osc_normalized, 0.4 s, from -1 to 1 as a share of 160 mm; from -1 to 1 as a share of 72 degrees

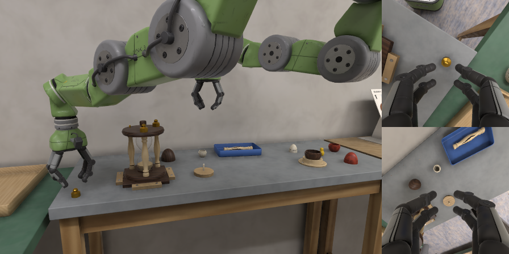R 592 -174 227, 0 1 -100, -82 -58 0, 32, tips 19 -24 146, 18 24 146, -18 24 146, -18 -23 146. L 622 311 48, 0 -1 -100, -9 100 -1, 37, tips 18 26 146, 18 -26 147, -18 -27 146, -18 26 146. Base. Camera -131 440 334, 79 -58 -20, -60 -80 -1

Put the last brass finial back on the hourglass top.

[0.000, 0.000, 0.000, 0.000, 0.000, 0.000, 0.49, 0.000, 0.000, 0.000, 0.000, 0.000, 0.000, 0.000, 0.000, 0.000, 0.000, 0.000, 0.000, 0.006, 0.003, -0.192, 0.005, 0.000, -0.001, 0.57, 0.000, -0.019, -0.002, 0.000, 0.016, 0.000, 0.000, 0.012, 0.001, 0.000, -0.012, 0.001, 0.000, 0.000, 0.000]
